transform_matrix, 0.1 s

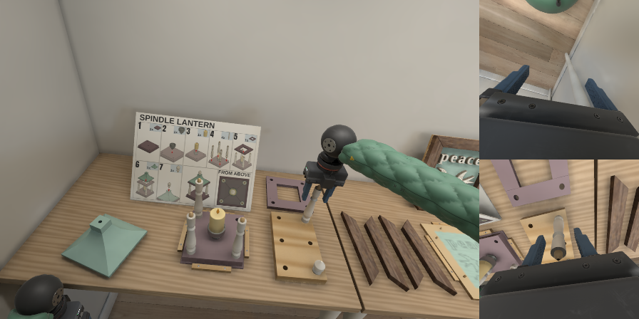R 618 -569 1001, 0 0 -100, -16 -99 0, 56. L 429 150 677, 0 0 -100, 0 100 0, 110. Camera 108 -199 1528, 79 -17 -59, -13 -98 12
right matrix: 0.987 -0.161 -0.001 0.618 -0.161 -0.987 -0.002 -0.569 -0.001 0.003 -1.000 1.001; gripper: 0.056
left matrix: -1.000 0.000 -0.002 0.429 0.000 1.000 0.003 0.150 0.002 0.003 -1.000 0.677; gripper: 0.110

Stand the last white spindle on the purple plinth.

right matrix: 0.987 -0.161 -0.001 0.619 -0.161 -0.987 -0.003 -0.568 0.000 0.003 -1.000 1.001; gripper: 0.020
left matrix: -1.000 0.000 -0.001 0.428 0.000 1.000 0.001 0.151 0.001 0.001 -1.000 0.677
